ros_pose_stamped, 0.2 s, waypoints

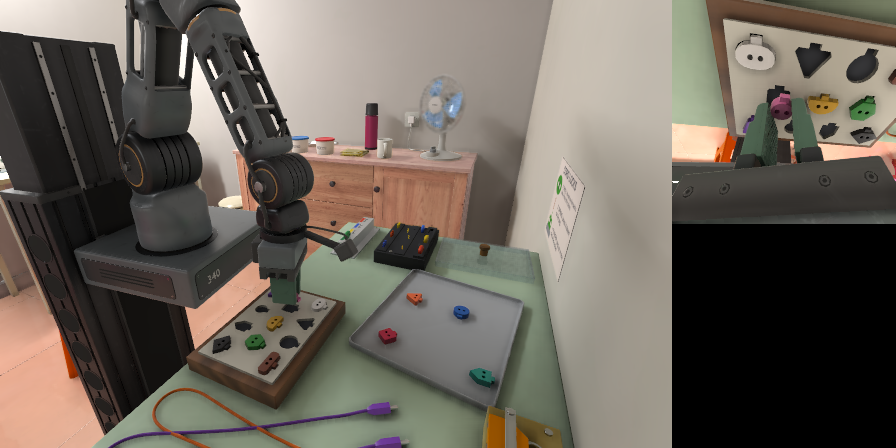R 353 -79 67, -4 -1 -100, 22 -98 0, 18. Base. Camera 586 -482 377, -31 87 -39, 94 33 -2
pose: {position: {x: 0.3533, y: -0.0792, z: 0.0674}, orientation: {x: 0.994, y: 0.108, z: -0.019, w: 0.002}}
gripper: {position: 0.0179}
base: {forward: 0.0000, left: 0.0000, turn_left: 0.000}

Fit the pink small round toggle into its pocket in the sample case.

pose: {position: {x: 0.3010, y: -0.0936, z: 0.0602}, orientation: {x: 0.989, y: 0.143, z: -0.026, w: 0.005}}
gripper: {position: 0.0000}
base: {forward: 0.0011, left: 0.0000, turn_left: 0.000}
